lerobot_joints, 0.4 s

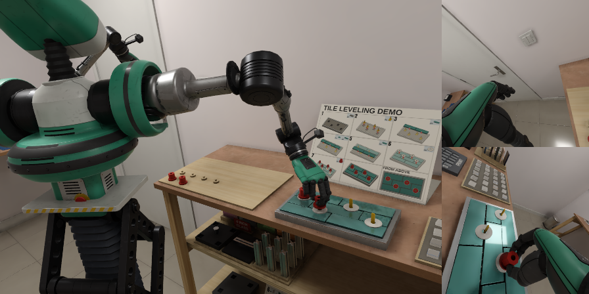R joints 60 106 -98 102 -112 83 -25, 139 -635 922, 0 -4 -100, -86 -51 2, 18, tips 15 30 124, 24 65 125, 7 60 125, -10 43 56, -22 42 51. L joints 85 19 -49 87 47 -107 47, 548 60 1295, 0 0 -100, -100 0 0, 96, tips 15 12 123, 21 -106 124, 4 -106 125, -13 -107 122, -28 -104 102. Torso joints 375. Base. Camera -705 -555 1412, 92 21 -33, 18 -97 -13
{"right_j1.pos": 60.1, "right_j2.pos": 105.9, "right_j3.pos": -98.4, "right_j4.pos": 101.9, "right_j5.pos": -111.9, "right_j6.pos": 83.0, "right_j7.pos": -25.5, "right_grip.pos": 19, "right_thumb_x.pos": 14.9, "right_thumb_y.pos": 30.0, "right_thumb_z.pos": 123.9, "right_index_x.pos": 24.0, "right_index_y.pos": 65.2, "right_index_z.pos": 125.0, "right_middle_x.pos": 6.5, "right_middle_y.pos": 60.3, "right_middle_z.pos": 124.7, "right_ring_x.pos": -10.0, "right_ring_y.pos": 43.0, "right_ring_z.pos": 55.7, "right_little_x.pos": -21.8, "right_little_y.pos": 41.9, "right_little_z.pos": 51.0, "left_j1.pos": 85.3, "left_j2.pos": 18.8, "left_j3.pos": -49.0, "left_j4.pos": 87.3, "left_j5.pos": 46.7, "left_j6.pos": -106.5, "left_j7.pos": 46.8, "left_grip.pos": 100, "left_thumb_x.pos": 15.1, "left_thumb_y.pos": 12.0, "left_thumb_z.pos": 123.1, "left_index_x.pos": 21.1, "left_index_y.pos": -105.7, "left_index_z.pos": 124.2, "left_middle_x.pos": 4.0, "left_middle_y.pos": -106.2, "left_middle_z.pos": 125.3, "left_ring_x.pos": -12.5, "left_ring_y.pos": -106.9, "left_ring_z.pos": 121.5, "left_little_x.pos": -28.1, "left_little_y.pos": -104.4, "left_little_z.pos": 102.2, "t1.pos": 374.8, "forward.pos": 0.0, "left.pos": 0.0, "turn_left.pos": 0.0}

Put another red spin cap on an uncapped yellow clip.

{"right_j1.pos": 61.3, "right_j2.pos": 96.0, "right_j3.pos": -97.2, "right_j4.pos": 77.3, "right_j5.pos": -82.1, "right_j6.pos": 92.7, "right_j7.pos": -2.9, "right_grip.pos": 3, "right_thumb_x.pos": 18.2, "right_thumb_y.pos": 49.0, "right_thumb_z.pos": 117.9, "right_index_x.pos": 22.1, "right_index_y.pos": 53.4, "right_index_z.pos": 121.3, "right_middle_x.pos": 5.8, "right_middle_y.pos": 52.8, "right_middle_z.pos": 121.4, "right_ring_x.pos": -10.4, "right_ring_y.pos": 42.6, "right_ring_z.pos": 55.7, "right_little_x.pos": -21.5, "right_little_y.pos": 41.9, "right_little_z.pos": 51.0, "left_j1.pos": 85.3, "left_j2.pos": 18.9, "left_j3.pos": -48.9, "left_j4.pos": 87.5, "left_j5.pos": 46.7, "left_j6.pos": -106.6, "left_j7.pos": 46.8, "left_grip.pos": 100, "left_thumb_x.pos": 15.1, "left_thumb_y.pos": 12.0, "left_thumb_z.pos": 123.1, "left_index_x.pos": 21.1, "left_index_y.pos": -105.7, "left_index_z.pos": 124.2, "left_middle_x.pos": 4.0, "left_middle_y.pos": -106.2, "left_middle_z.pos": 125.3, "left_ring_x.pos": -12.5, "left_ring_y.pos": -106.9, "left_ring_z.pos": 121.5, "left_little_x.pos": -28.1, "left_little_y.pos": -104.4, "left_little_z.pos": 102.2, "t1.pos": 374.8, "forward.pos": 0.2, "left.pos": 0.0, "turn_left.pos": 0.0}
